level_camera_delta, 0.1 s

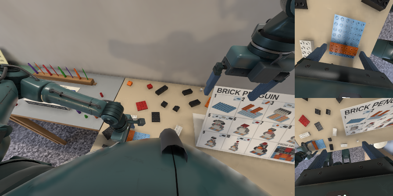R 232 227 209, 0 100 0, 99 0 -17, 110. L -88 519 192, 13 99 -3, -20 0 -98, 103. Base. Head 10 50. Camera 559, 0 76 64, 100 0 0

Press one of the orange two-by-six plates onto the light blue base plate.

R500500500 L504501499501500500500 B500500500
